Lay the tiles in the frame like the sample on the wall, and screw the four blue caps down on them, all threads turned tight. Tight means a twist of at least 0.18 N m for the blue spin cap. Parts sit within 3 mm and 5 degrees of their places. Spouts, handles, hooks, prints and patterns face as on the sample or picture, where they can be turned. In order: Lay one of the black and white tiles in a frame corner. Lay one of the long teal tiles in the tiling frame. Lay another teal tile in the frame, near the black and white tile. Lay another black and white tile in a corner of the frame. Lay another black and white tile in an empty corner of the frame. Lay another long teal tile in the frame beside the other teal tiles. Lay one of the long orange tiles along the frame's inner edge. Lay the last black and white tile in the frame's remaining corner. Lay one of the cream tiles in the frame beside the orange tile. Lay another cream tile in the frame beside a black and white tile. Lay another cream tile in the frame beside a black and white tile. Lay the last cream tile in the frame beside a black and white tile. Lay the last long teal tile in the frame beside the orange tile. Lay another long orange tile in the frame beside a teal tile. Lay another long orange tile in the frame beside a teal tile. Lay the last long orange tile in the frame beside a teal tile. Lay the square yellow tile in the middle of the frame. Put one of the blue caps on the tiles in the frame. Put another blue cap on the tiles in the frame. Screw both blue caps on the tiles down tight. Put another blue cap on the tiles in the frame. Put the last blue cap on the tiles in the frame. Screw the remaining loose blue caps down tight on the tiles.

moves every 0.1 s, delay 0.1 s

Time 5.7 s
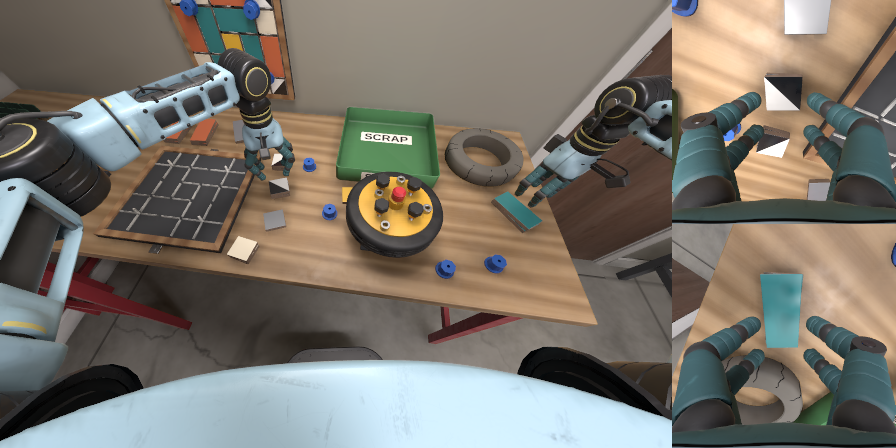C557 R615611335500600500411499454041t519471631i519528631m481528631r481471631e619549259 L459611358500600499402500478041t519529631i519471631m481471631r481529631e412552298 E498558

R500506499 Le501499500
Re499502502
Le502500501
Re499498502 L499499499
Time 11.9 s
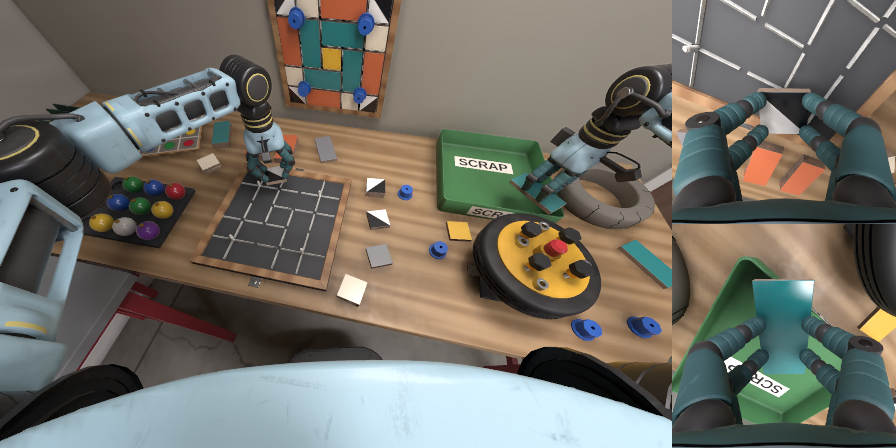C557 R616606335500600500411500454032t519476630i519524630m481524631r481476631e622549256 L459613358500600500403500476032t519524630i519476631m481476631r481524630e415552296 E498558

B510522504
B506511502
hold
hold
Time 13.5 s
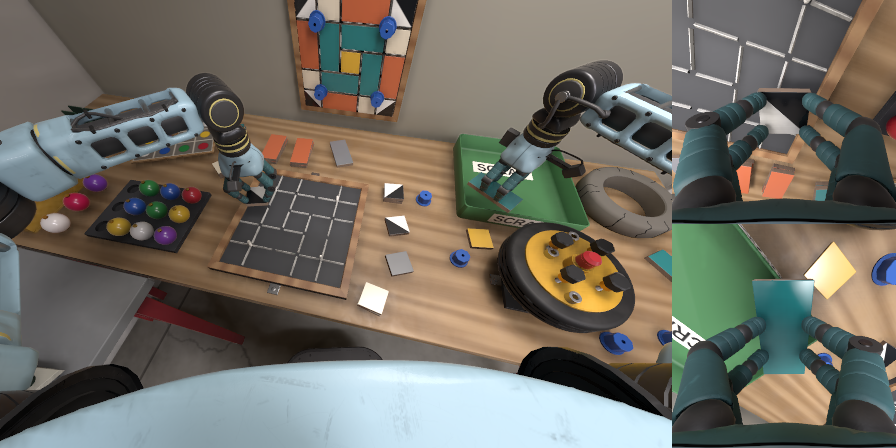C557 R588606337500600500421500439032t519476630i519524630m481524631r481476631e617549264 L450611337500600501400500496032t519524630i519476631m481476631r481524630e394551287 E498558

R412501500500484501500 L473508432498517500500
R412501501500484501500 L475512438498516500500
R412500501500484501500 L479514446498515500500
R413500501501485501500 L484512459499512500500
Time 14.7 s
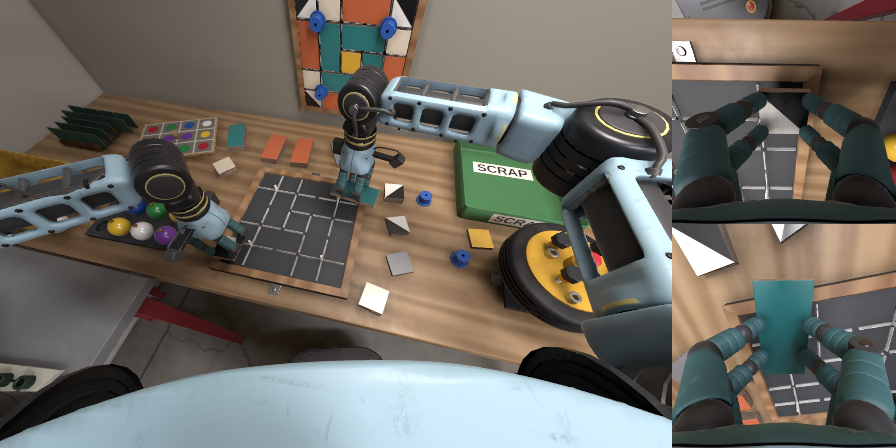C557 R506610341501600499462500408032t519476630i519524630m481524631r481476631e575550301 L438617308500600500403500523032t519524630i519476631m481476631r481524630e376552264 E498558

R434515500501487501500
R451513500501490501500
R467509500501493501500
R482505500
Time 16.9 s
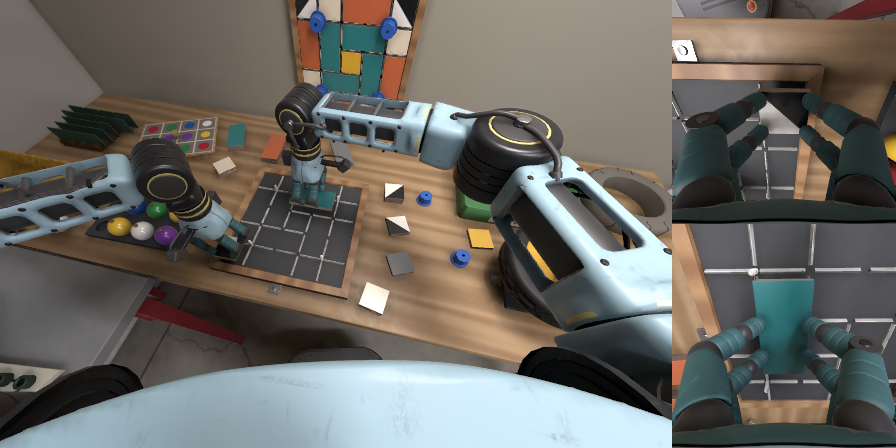C557 R484617342500600500476500403032t519476630i519524630m481524631r481476631e550554304 L438617308500600500403501523032t519524630i519476631m481476631r481524630e376553265 E498558

R502517499 L502507500
R501514499 L501509499
R501510499 L501510499
R501506499 L501512499
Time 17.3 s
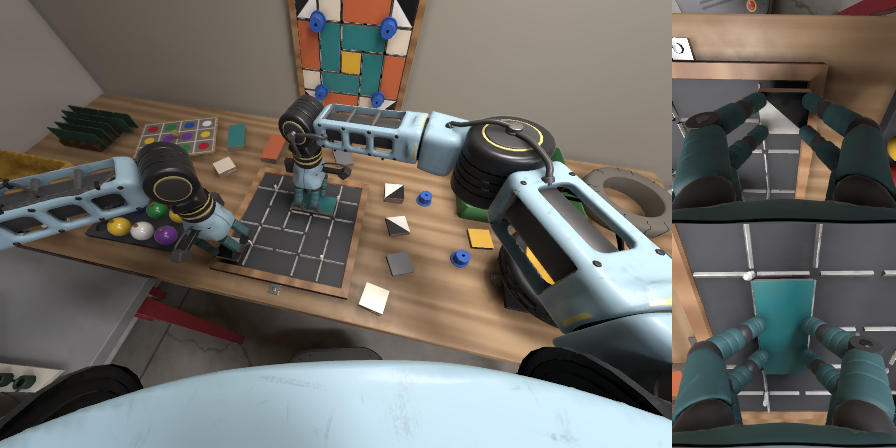C557 R484622342500600500476500403032t519476630i519524630m481524631r481476631e550557303 L439619309500600499403500523032t519524630i519476631m481476631r481524630e377553266 E498558

L501511499
L501510498
L501507499
L501505499501500500500
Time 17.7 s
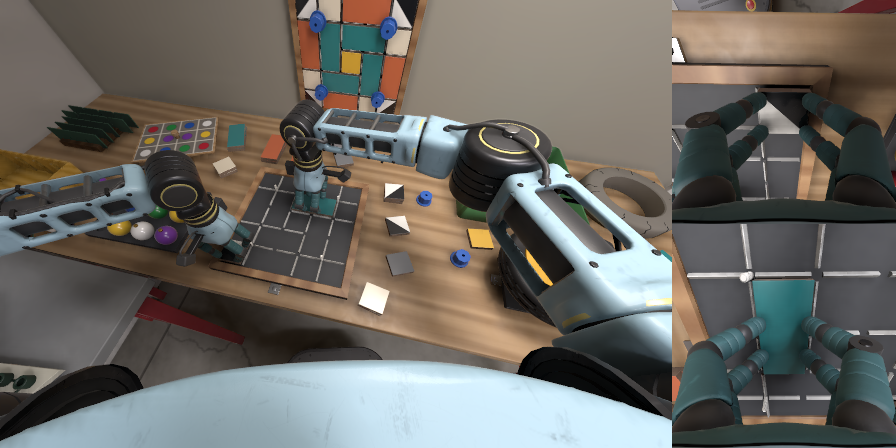C557 R484624342500600500476500403032t519476630i519524630m481524631r481476631e550557303 L439623309500600499403501523032t519524630i519476631m481476631r481524630e377554266 E498558

hold
hold
hold
hold
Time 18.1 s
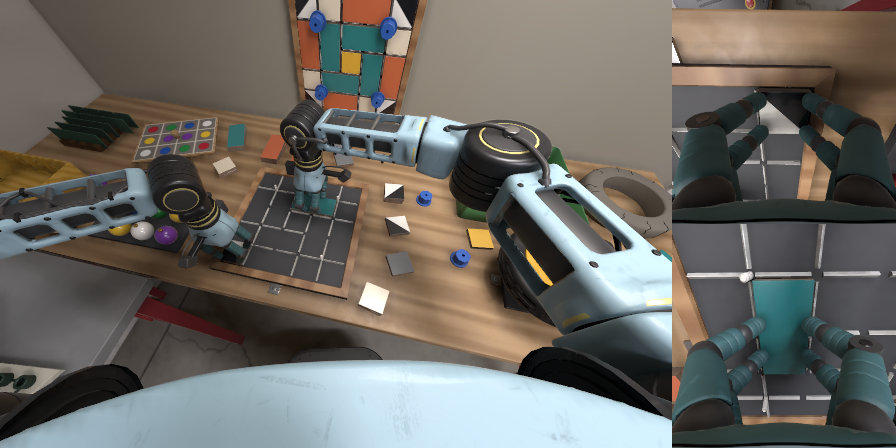C557 R484624342500600500476500403032t519476630i519524630m481524631r481476631e550557303 L439624309501600500403501523032t519524630i519476631m481476631r481524630e377555266 E498558

Rt500517494i500473489m500473489r500527489 L501499499t500483494i500528488m500528488r500473489
R501499499t500509497i500485495m500485495r500515495 Lt500491498i500515495m500516495r500485496
R501498499t500499500i500499500m500500499r500501500 L501498499t500501501i500501500m500501500r500499500
R501497499t500495501i500505501m500505501r500495501 L501497499t500505501i500495501m500495501r500505501
R501494499t500494501i500506501m500506501r500494501 L501494499t500506501i500494501m500494501r500506501
R501489498 L501489499m500494500
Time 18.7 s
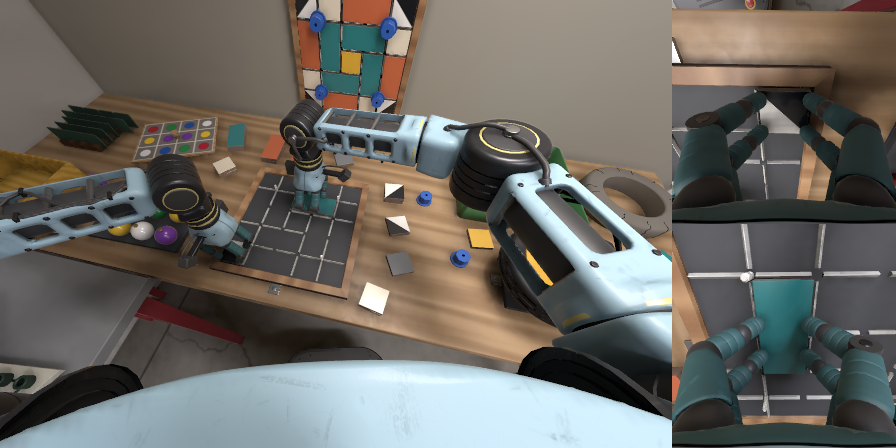C557 R484624342500600500476500403035t519474631i519525631m481525631r481475631e550557303 L439624309501600500403500523035t519526631i519475631m481475631r481525631e377555266 E498558

R501479498t500498500i500503500m500503500r500497500 L501480499t500502500i500497500m500497500r500503500
R501471499m500501500 L501471499
R501470499t500501500 L501470499t500499500
R501475499 L501475499
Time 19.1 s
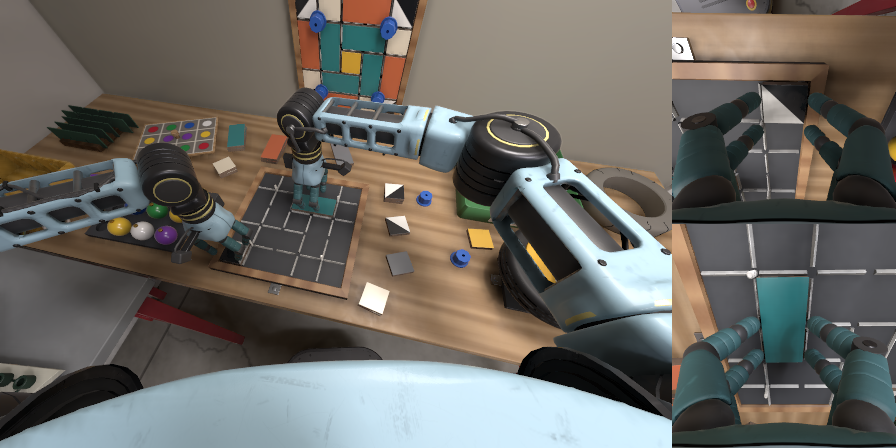C557 R484617342500600500476500403043t519470631i519529631m481529631r481470631e550555303 L439617309501600500403500523043t519530631i519471631m481471631r481530631e376553265 E498558

R502484499 L501484499
Lr500499500
hold
hold
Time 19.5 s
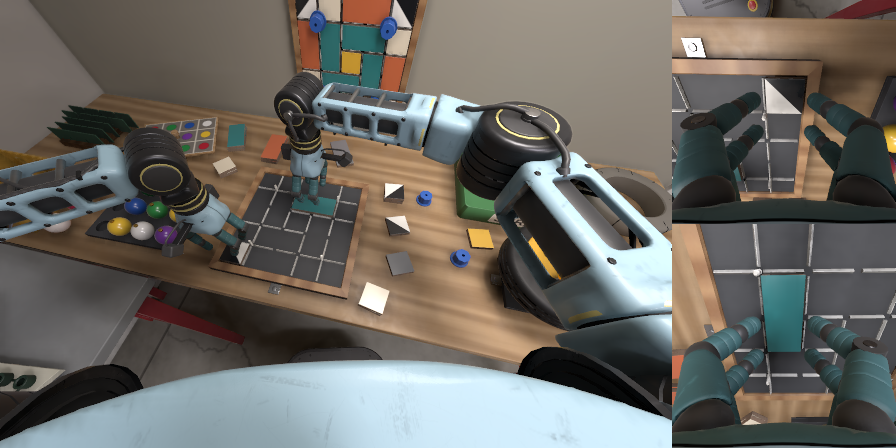C557 R484613342500600500476500403042t519471631i519529631m481529631r481470631e551552304 L439613309501600500403500523042t519529631i519471631m481471631r481529631e376552265 E498558

hold
B501500499
B507498492
B518496480
B530494466
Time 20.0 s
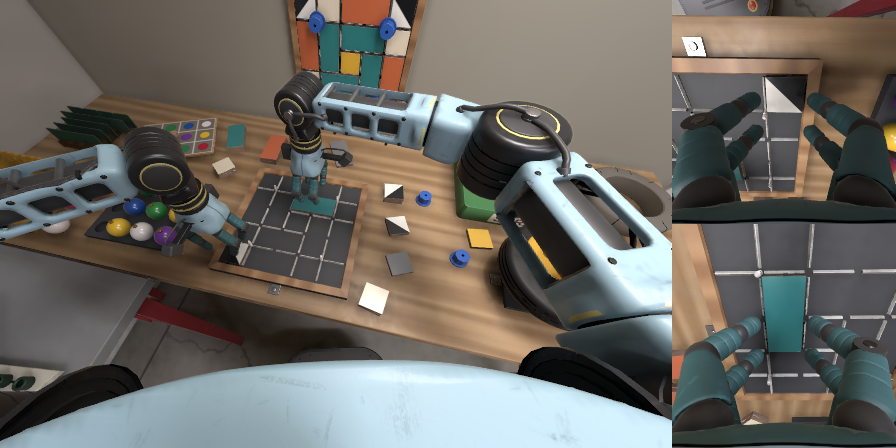C557 R484612343500600501476501403042t519471631i519529631m481529631r481470631e552552306 L439612309501600501403501523042t519529631i519471631m481471631r481529631e378552269 E498558

B540491455
B546489449
B547489448
L501499498 B543491452
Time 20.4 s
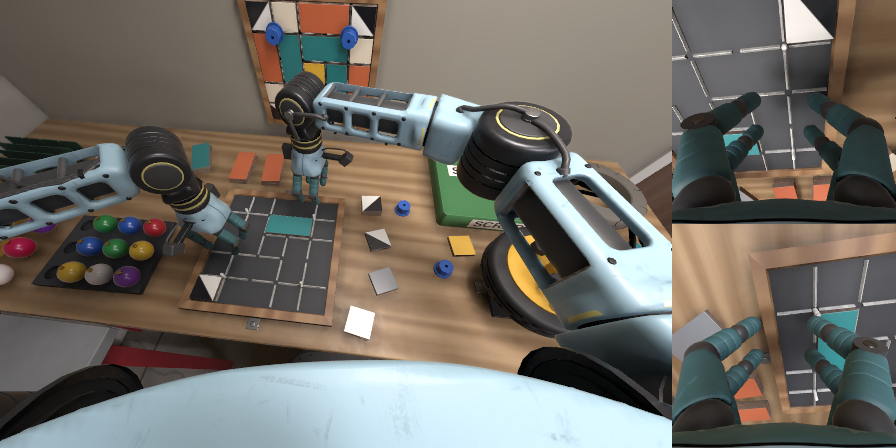C557 R485613343500600500476500403042t519471631i519529631m481529631r481470631e553552305 L439613309501600500403501523042t519529631i519471631m481471631r481529631e378552270 E498558

R500497495 B535493460
B524495472
B511497486
hold
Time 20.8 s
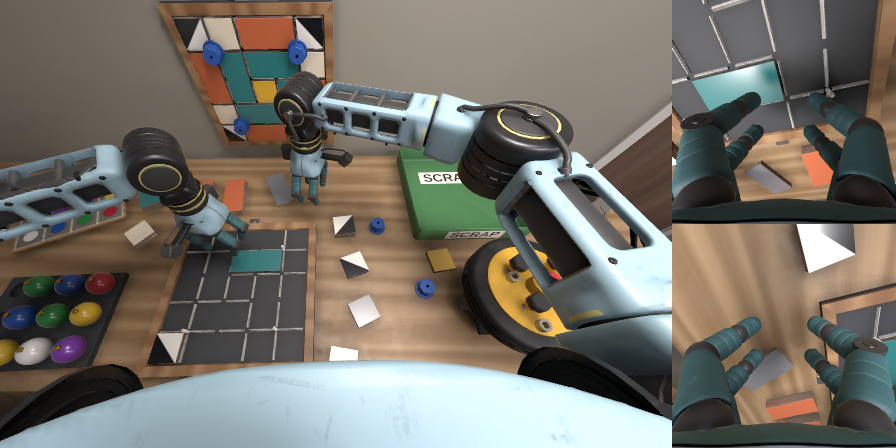C557 R484613341500600500476500403042t519471631i519529631m481529631r481470631e550552302 L439613308500600500403500523042t519529631i519471631m481471631r481529631e376552263 E498558

hold
hold
hold
hold
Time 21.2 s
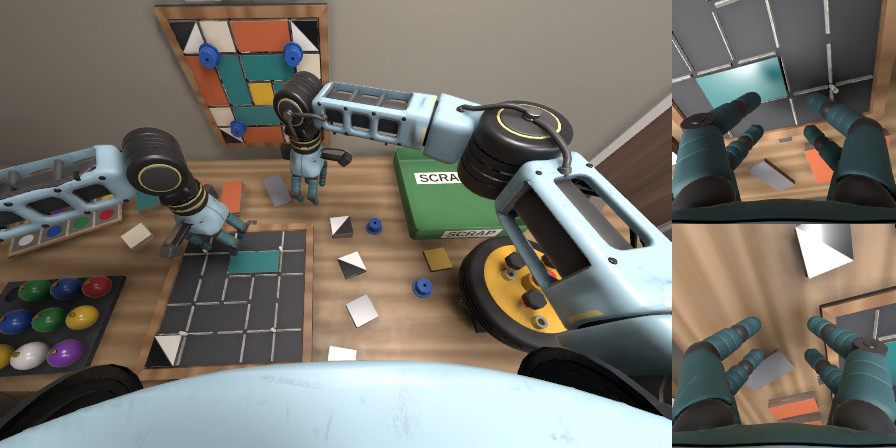C557 R484612342500600501476501403042t519471631i519529631m481529631r481470631e551552305 L439612309501600501403500523042t519529631i519471631m481471631r481529631e376552265 E498558

hold
hold
hold
R505499494500498500500 L496499501500499500500
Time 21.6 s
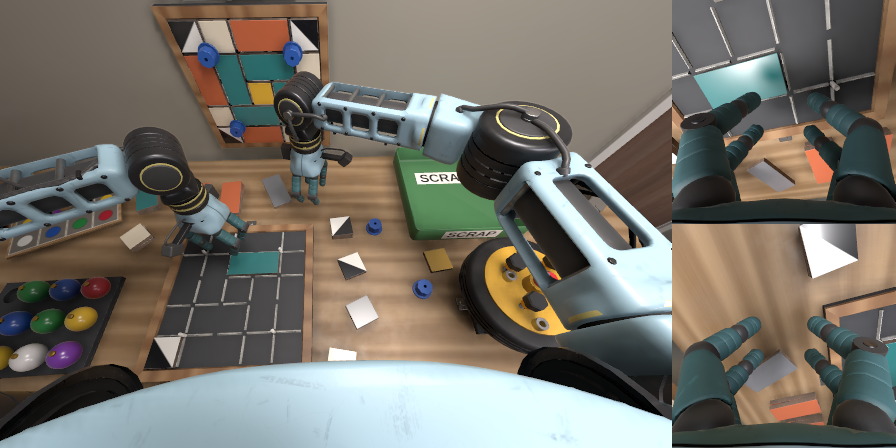C557 R484612342500600500476500403042t519471631i519529631m481529631r481470631e551552303 L439613309500600500403500523042t519529631i519471631m481471631r481529631e376552265 E498558

R511500490500494500500 L490499506500497500500
R523499480500488500500 L479497514500494501500
R533499470500482500500 L468495520500491501500
R540500462500478500500r500501500 L456492528500488501500
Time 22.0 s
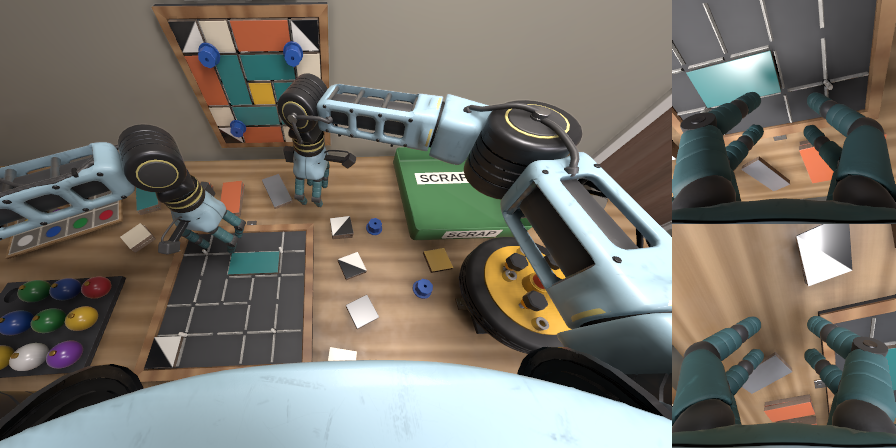C557 R487612340500600500481500402042t519471631i519529631m481529631r481470631e555552304 L436612310501600500402501521042t519529631i519471631m481471631r481529631e376552264 E498558

R542503460500477500500 L446491533500486500500
R536504466499480500500 L439491538500485500500
R527504475499485500500 L435492540501484500500
R516503485 L434494540501484501500
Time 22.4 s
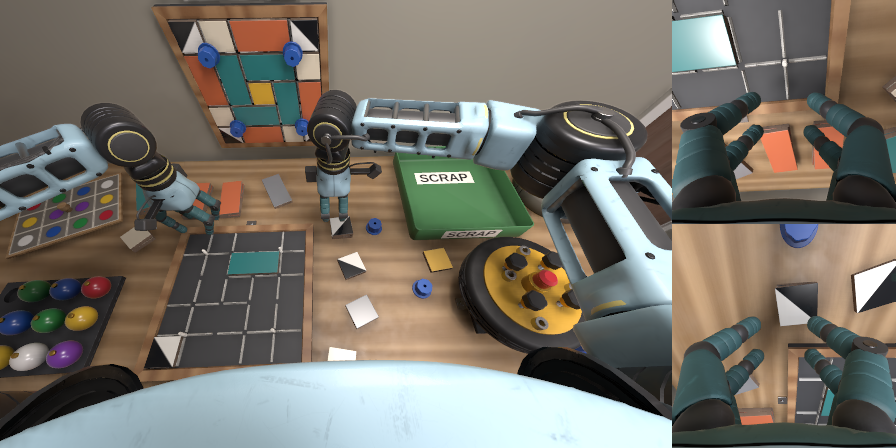C557 R499613328499600501506501400042t519471631i519529631m481529631r481471631e573551302 L418610323501600499400501505042t519529631i519471631m481471631r481529631e374551260 E498558

L433497540501484501500
L433500540501484501500e506499516
L434503541501484501500e510499523
L434506541501484502500e514501528
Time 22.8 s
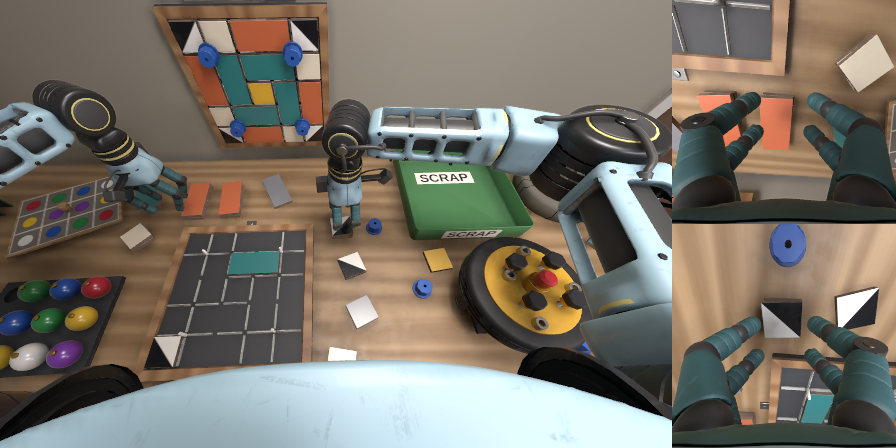C557 R502614325499600501512501401042t519471631i519529631m481529631r481471631e575552301 L400609334501600499401501490042t519529631i519471631m481471631r481529631e375551262 E498558

L436509540501484502500e518502533
L441510536501485502500
L449510531501486502500
L462508523501489502500
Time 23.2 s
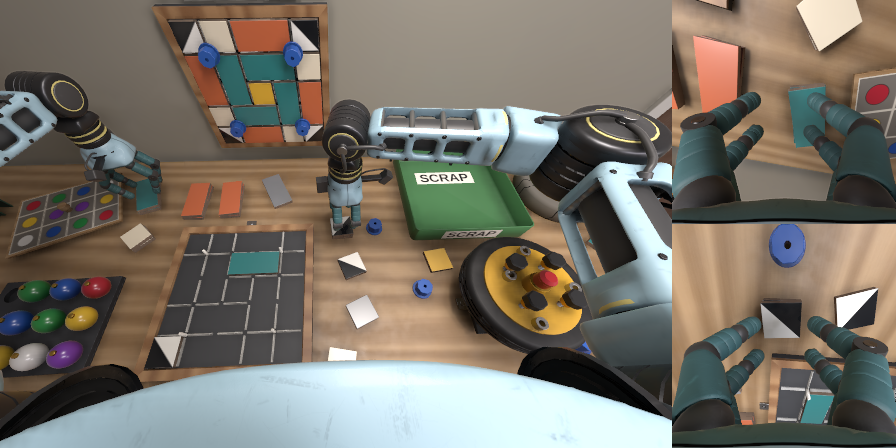C557 R502614325500600500512500401042t519471631i519529631m481529631r481471631e575552301 L380612347501600499404501473042t519529631i519471631m481471631r481529631e380552271 E498558

L474505515
L486503508501496501500
hold
hold
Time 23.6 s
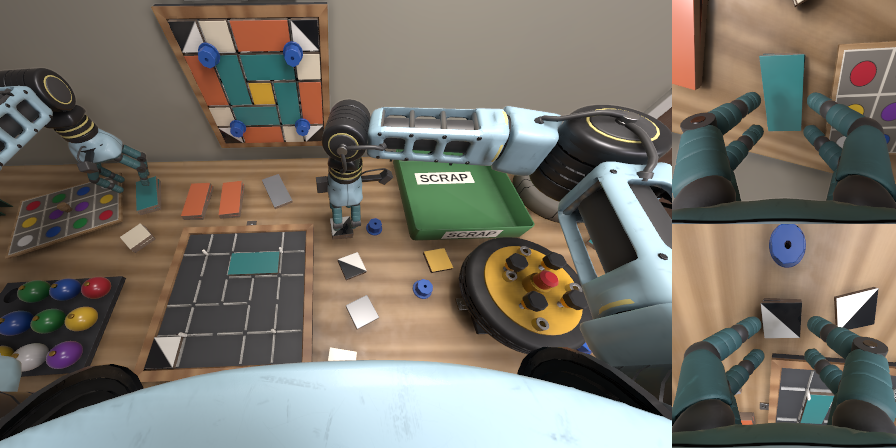C557 R502614325500600500512500401042t519471631i519529631m481529631r481471631e575552301 L370614354501600500407501464042t519529631i519471631m481471631r481529631e386553279 E498558

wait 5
L501498498
hold
hold
hold
R501507500 L503506498500499500500
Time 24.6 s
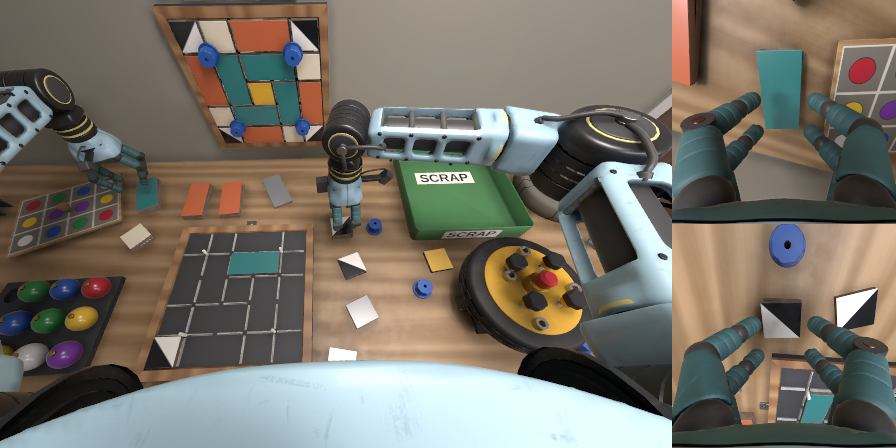C557 R502614325500600500512500401042t519471631i519529631m481529631r481471631e575552301 L369614354500600500407500463042t519529631i519471631m481471631r481529631e386553279 E498558

R501515501500499500500 L504514498500497501500
R501523501 L505522498
R501527501 L504526499500497500500
R501524500 L504523499
